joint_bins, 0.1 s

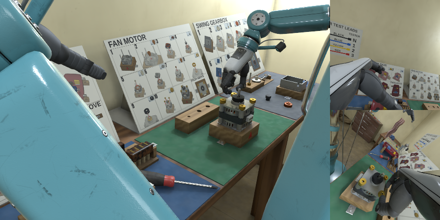R joints 51 48 -63 77 101 -63 -71, 463 -256 120, 0 0 -100, 12 99 0, 14, tips 17 26 107, 17 67 107, 6 44 74. L joints -2 23 50 129 82 -86 33, 357 351 372, 32 -80 -50, -95 -30 -13, 96, tips 15 12 123, 21 -106 124, 4 -106 125. Torso joints 475. Base. Camera 6 528 484, 62 -65 -43, -72 -69 2

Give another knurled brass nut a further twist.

127 127 128 126 128 129 126 37 128 128 128 128 128 128 128 128 128 128 128 128 128 128 128 128 255 128 128 128 128 128 128 128 128 128 128 128 128 128
